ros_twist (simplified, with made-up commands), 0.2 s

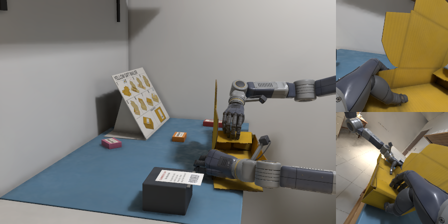R 586 -105 880, 3 36 -93, 7 93 37, 46, tips 14 15 124, 21 75 125, 4 77 125, -13 74 122, -27 76 109. L 666 109 845, 30 -81 -50, -90 -8 -42, 36, tips 28 2 124, 22 -51 126, 5 -48 112, -12 -85 122, -27 -87 109. Base. Camera 609 1221 1253, 18 -96 -21, -98 -18 1

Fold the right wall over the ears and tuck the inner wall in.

right_twist: {linear: {x: 0.006, y: 0.008, z: -0.038}, angular: {x: -0.60, y: 0.04, z: 0.23}}
right_gripper: {position: 0.031}
right_thumb: {thumb_x: 0.000, thumb_y: 0.000, thumb_z: 0.000}
right_index: {index_x: 0.000, index_y: 0.000, index_z: 0.000}
right_middle: {middle_x: 0.000, middle_y: 0.000, middle_z: 0.000}
right_ring: {ring_x: 0.000, ring_y: 0.000, ring_z: 0.000}
right_little: {little_x: 0.000, little_y: 0.000, little_z: 0.000}
left_twist: {linear: {x: 0.000, y: 0.000, z: 0.000}, angular: {x: 0.00, y: 0.00, z: 0.00}}
left_gripper: {position: 0.021}
left_thumb: {thumb_x: 0.000, thumb_y: 0.000, thumb_z: 0.000}
left_index: {index_x: 0.000, index_y: 0.000, index_z: 0.000}
left_middle: {middle_x: 0.000, middle_y: 0.000, middle_z: 0.000}
left_ring: {ring_x: 0.000, ring_y: 0.000, ring_z: 0.000}
left_little: {little_x: 0.000, little_y: 0.000, little_z: 0.000}
cmd_vel: {linear: {x: 0.000, y: 0.000}, angular: {z: 0.00}}
